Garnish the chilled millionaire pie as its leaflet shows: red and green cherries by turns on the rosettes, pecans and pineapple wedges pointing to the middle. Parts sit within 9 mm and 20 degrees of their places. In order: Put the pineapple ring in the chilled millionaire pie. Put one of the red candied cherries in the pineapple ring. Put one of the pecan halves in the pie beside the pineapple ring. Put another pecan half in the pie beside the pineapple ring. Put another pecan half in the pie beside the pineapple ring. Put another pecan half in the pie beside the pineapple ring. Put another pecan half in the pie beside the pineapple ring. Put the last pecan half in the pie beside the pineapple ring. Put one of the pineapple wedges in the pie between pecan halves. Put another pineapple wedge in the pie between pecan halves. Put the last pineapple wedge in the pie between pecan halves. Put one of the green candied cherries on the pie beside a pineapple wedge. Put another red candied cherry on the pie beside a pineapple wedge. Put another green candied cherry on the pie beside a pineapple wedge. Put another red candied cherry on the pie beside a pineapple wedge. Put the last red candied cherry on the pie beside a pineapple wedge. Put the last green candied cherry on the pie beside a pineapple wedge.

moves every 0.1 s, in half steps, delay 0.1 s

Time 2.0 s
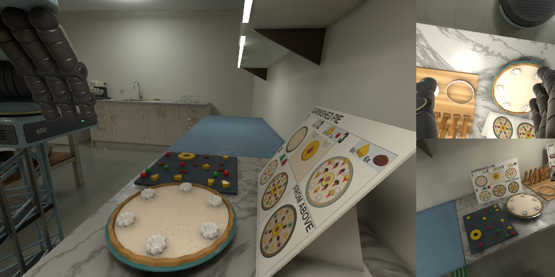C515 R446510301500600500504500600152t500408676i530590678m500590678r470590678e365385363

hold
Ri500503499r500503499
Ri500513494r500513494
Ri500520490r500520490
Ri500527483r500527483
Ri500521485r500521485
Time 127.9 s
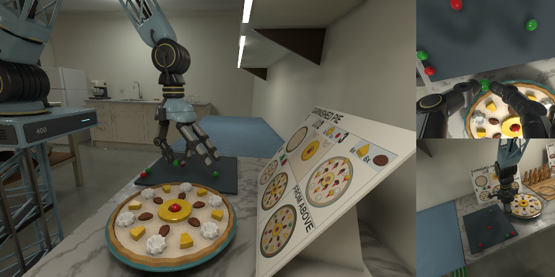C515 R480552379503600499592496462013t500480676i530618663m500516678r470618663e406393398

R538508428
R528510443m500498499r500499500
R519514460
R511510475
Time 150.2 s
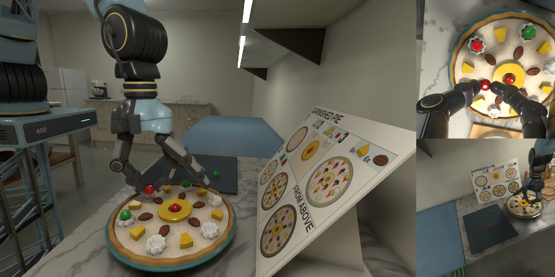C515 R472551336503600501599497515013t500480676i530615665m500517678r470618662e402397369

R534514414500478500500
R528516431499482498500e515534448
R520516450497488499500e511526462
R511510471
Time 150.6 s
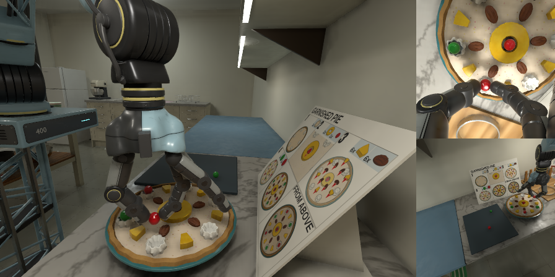C515 R479554319503600501596497529013t500480676i530615665m500517678r470618662e405404358

R508504489
R501502497499500498500
hold
hold
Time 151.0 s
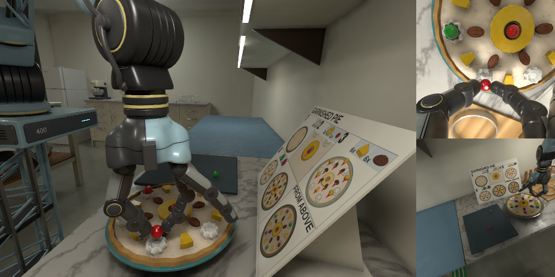C515 R480555316503600501595497530013t500480676i530615665m500517678r470618662e406405357

R498510501
R497518502
R496520500
R498514501
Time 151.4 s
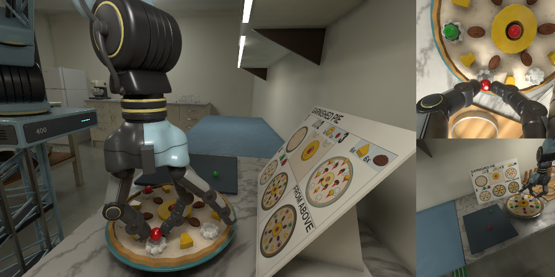C515 R480558316503600501595497530013t500480676i530615665m500517678r470618662e407406356

R500508500
hold
hold
hold
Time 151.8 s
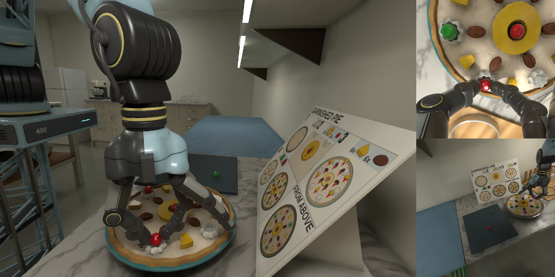C515 R480559316503600501595497530013t500480676i530615665m500517678r470618662e407406356

R500498500t500501500i500503498m500499500
R500496500t500501500i500501500m500499500
Rt500499500m500501500
Rt500499500
R500490500t500498500m500501500
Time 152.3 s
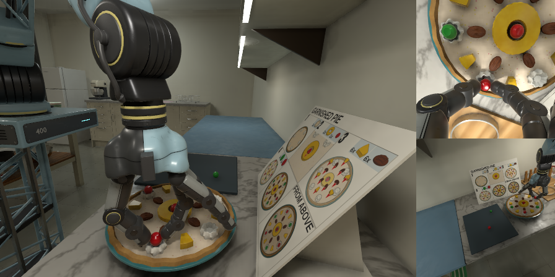C515 R480558316503600501595497530015t500480676i530615665m500518679r470618662e407406356

R499480503t500498500m500502500
R499472519t500495500i500501499m500505500r500502499
R499470539t500494500i500506495m500506500r500504497
R499474563i500508494r500504497
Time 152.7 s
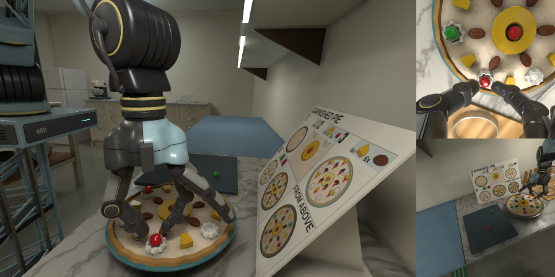C515 R479553320504600501595496530023t500476676i530617664m500522679r470621660e405403360

R496480583i500507494r500504497
R496486599t500499499i500504496m500501499
R497490605
R496494608i500502498
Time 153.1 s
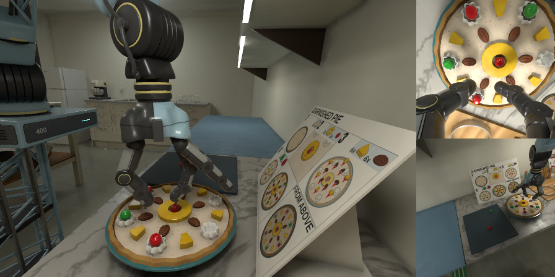C515 R479550337504600500595496530028t500473676i530623658m500525678r470625657e402397370

R495496606
R495498606
R496500608
R498504607
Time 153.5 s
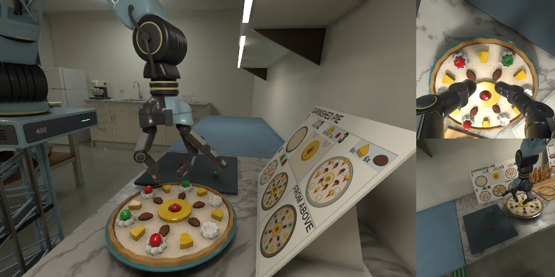C515 R478549359504600500595496530028t500473676i530624657m500525678r470625657e402393381

R495506606
R495508606
R497508605
R495512606
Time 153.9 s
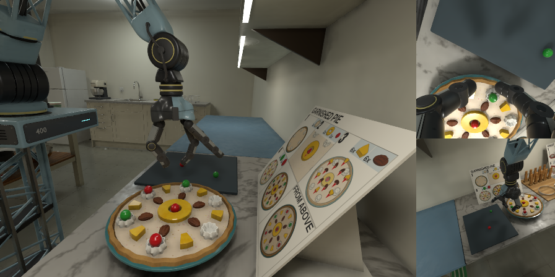C515 R477551382503600500595497530028t500473676i530624657m500525678r470625657e403391392

R497516605
R497520605
R497524600
R497528589
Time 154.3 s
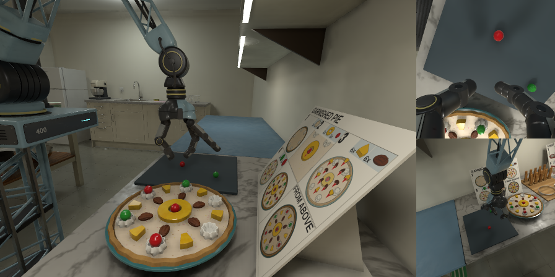C515 R476555404503600500595497530028t500473676i530624657m500525678r470625657e406392402

R496530575
R498530554
R499524535
R498514517
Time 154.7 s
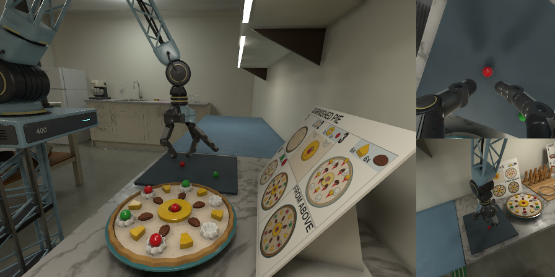C515 R476561419503600500595497530028t500473676i530624657m500525678r470625657e411395408

R498504505
hold
hold
R503506498
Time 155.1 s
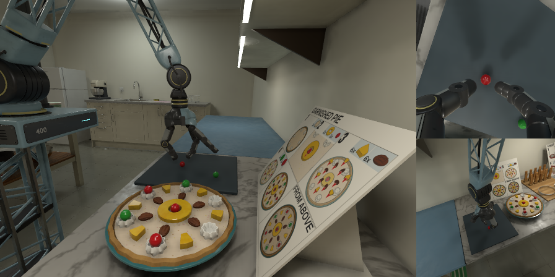C515 R476562420503600501595497530028t500473676i530624657m500525678r470625657e411396409

R505512497
R505520497
R502522499
R500522500
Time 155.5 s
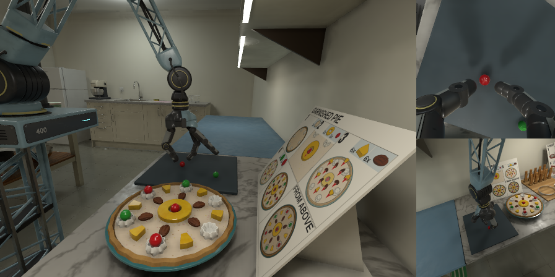C515 R477565420503600501595497530028t500473676i530624657m500525678r470625657e414398408

R500516500
R500508500
hold
hold
